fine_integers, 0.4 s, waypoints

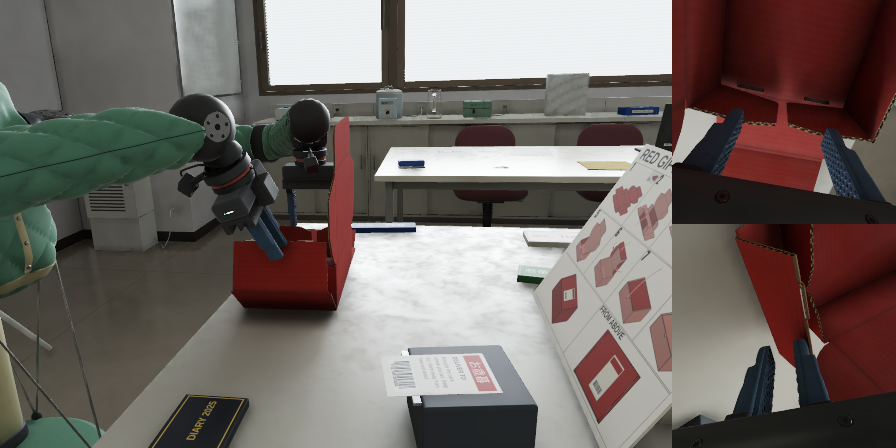R 816 -12 897, 25 40 -88, -23 91 34, 19. L 733 294 847, 0 0 -100, -97 -23 0, 71. Base. Camera 1191 -664 1142, -37 89 -28, 92 38 -3
81576,-1246,89725,-2600,27772,5515,1864,73284,29392,84709,24638,-19438,44,7124,0,0,0

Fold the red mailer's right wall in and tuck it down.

80483,3124,89001,-2358,27681,6634,9892,73222,29376,83540,24660,-19458,13,7216,1,-6,4
